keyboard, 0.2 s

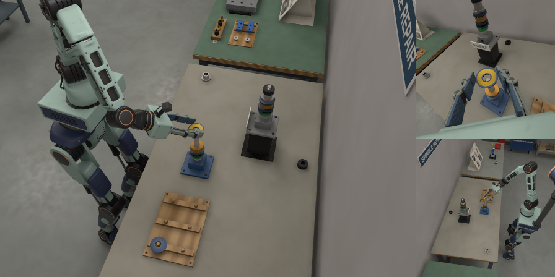R -49 968 854, 74 56 36, 44 -1 -90, 54. Base. Camera 2061, 0 77 64, 100 0 0

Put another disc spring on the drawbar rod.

> f11 x10
